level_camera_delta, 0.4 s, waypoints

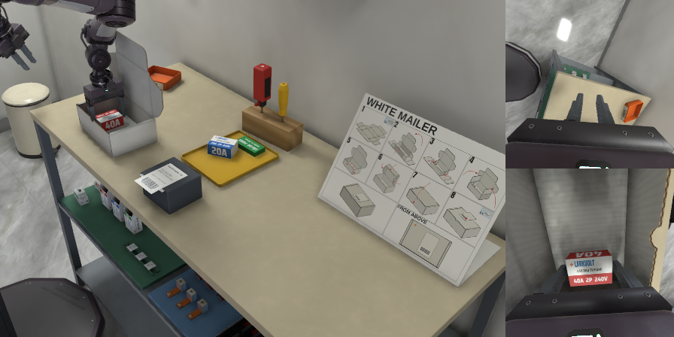R -455 854 1486, 0 100 0, -78 0 -62, 87. L -728 729 1621, 30 91 28, 45 -39 81, 24. Base. Camera 886, 1 58 82, 100 -1 0

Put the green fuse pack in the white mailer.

R505442492510500499500 L500501501500500500500 B500500500
